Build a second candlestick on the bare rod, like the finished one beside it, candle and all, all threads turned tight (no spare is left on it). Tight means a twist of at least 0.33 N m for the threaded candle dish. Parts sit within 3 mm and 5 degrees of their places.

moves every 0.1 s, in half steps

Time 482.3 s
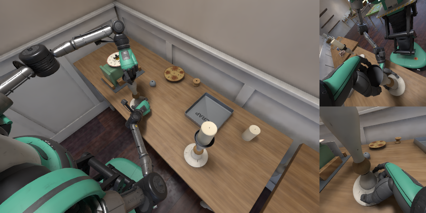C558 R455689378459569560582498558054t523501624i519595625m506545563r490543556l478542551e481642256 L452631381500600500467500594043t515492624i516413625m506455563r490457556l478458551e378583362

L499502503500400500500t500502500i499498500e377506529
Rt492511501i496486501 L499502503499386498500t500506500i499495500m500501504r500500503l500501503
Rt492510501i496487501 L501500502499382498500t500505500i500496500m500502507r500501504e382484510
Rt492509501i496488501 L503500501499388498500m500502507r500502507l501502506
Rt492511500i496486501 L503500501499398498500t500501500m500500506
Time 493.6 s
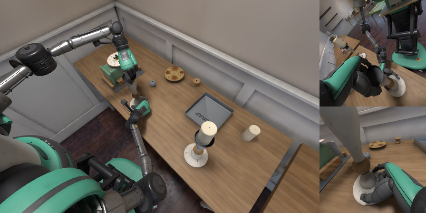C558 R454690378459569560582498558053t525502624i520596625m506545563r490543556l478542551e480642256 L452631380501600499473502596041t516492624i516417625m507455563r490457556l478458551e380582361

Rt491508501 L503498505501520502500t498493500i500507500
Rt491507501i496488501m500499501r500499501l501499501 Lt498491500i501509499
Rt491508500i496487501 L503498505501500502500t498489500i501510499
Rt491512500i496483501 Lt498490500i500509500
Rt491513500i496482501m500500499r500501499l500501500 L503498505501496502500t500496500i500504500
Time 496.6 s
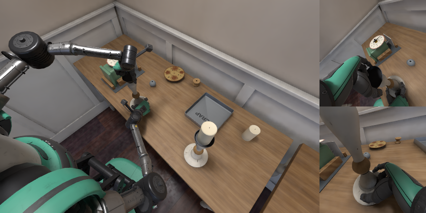C558 R454690378459569560582498558053t525502624i520596625m506545563r490543557l478542551e480642256 L452630381499600501565502424051t515499624i515409625m507457574r491460566l479461560e385571359

Rt491508501i496487501
Ri496488501m500500501 L501502506
Rt491509500i496486501r500500501l500500501 L503502505
Rt491512500i496483501
Rt491513500i496482501m500500499r499500500l501500500 Lt499495500i500504500
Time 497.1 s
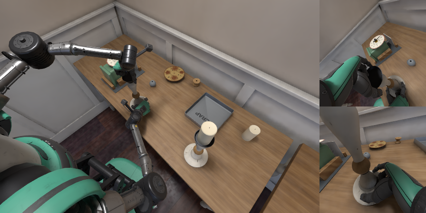C558 R454690378459569560582498558053t525503625i520596625m506545564r490543557l478542552e480642256 L452630381499600501565501424051t515498624i515409625m507457574r491460566l479461560e385571359

Rl500500499 L501504502500502500500
Rt491512500i496484501r500500499 L501504502500506500500t500495500i501504500
Rt491511500 L500504504500508500500t500495500i500505500
Rt491510500i496485501 L501502506498520501500t500499500i500499500e487490505
L500502504498538501500t500493500i500506500m500500499r500500499l500500499
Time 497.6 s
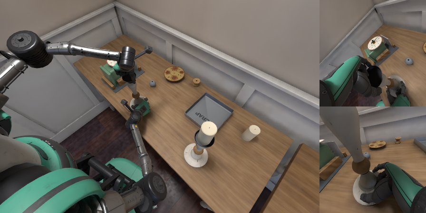C558 R454690378459569560582498558053t525502624i520596625m506545563r490543556l478542551e480642256 L452631381499600501556501417044t515494624i515413625m507457574r491460566l479461560e384570359

Rt491509501i496486501 L500502504497564499500t500485500i501514500m500500497r500500497l500500497
Rt491508501i496487501 L500504504497590499500t501479498i502521498l501500497e426476523
Ri496488501m500500501r500500501l501500501 L500504504497606499500m500500497r499500497
Rt491509500i496486501 L499504503499612498500t500478498i502520498m500500497r499500497l501499497
Rt491512500i496483501 L499504503497612499500t500481498i501517498m500500497r500500497e398498513
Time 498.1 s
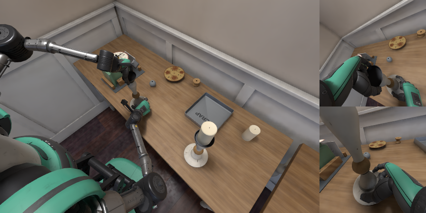C558 R454690378459569560582498558053t525503625i520596625m506545564r490543557l478542552e480642256 L452631381500600502477502403039t516491624i515416625m507457569r490460562l479461555e365566364

Rt491513500i496482501r500500499 L499504503497614499500t499484499i501515499m500500497r500500497l500500498
Rm500500499l500500499 L500504504497610499500t499486499i501513499m500500497r500499497l500500498
Rt491512500i496483501 L500504504497602499500t499488500i501512500m500500497l500500498e436512501
Rt491511500i496484501 L501504506497596499500t499489500i501511500m500500497r500499497l500499498e458502498
L501502506496590497500t499490500
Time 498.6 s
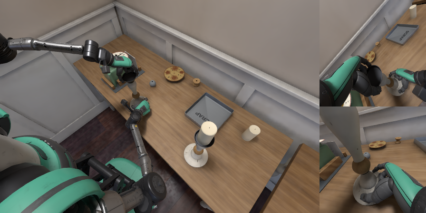C558 R454690378459569560582498558053t525503625i520596625m506545563r490543556l478542551e480642256 L452631381500600501412501452040t516491624i515415625m507457565r490459558l479460553e347567365

Rt491510500i496485501 L501502506496586497500t500489500m500499498r500499498l500499499
Rt491509500i496486501 L504504507497586499500t500486499i501514499l500499499e503552505
Rt491508501i496487501 L504504507497588499500t500485499i501515499m500499499r499499499l500499499e522564506
Rt491507501i496488501m500500501r500500501l501500501 L504502507497594499500t499484499i501515499m500499499e544558505
Rt491506501m500499502 L504502507497602499500t499485499i501514499r500499500e570542502
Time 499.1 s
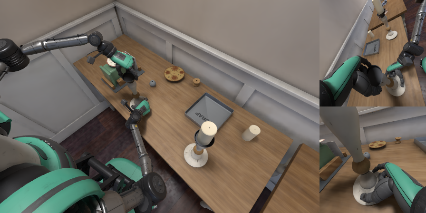C558 R454690378459569560582498558053t525503625i520596625m506545563r490543557l478541551e480642256 L452631381501600500406501535040t517491624i516416625m507455563r490458556l478458551e349578366

Rt491508500i496487501r500500501 L506502506497610499500t498486499i500513499e597528497
Rt491512500i496483501 L506502506498612501500t498487499e619516489
Rt491513500i496481501m500501499r499500499 L506500506498610501500t498488499i501512500e633506476
Ri496482501l500500499 L506500506498594501500i501511500e627498469
Rt491511500i496483501m500501498 L505498504498574501500t497490500e604492465
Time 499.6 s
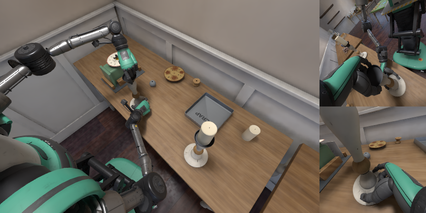C558 R454690378459569560582498558053t525503625i520596625m506545564r490542557l478542551e480642256 L452631381502600499469502595040t517490624i516415625m507455562r490457556l478458551e376582363

Ri496484501r500501499 L504498503499542503500
Rt491510500 L504498503499516503500t497489499i500513499
Ri496485501 Lt497486499i500514499
Rt491509500i496486501 Lt497485499i500516499
Rt491508501i496487501m500499501 Lt498489499i500512499
Rt491507501r500499501l500500501 L505498504500496500500t499496500i500504500
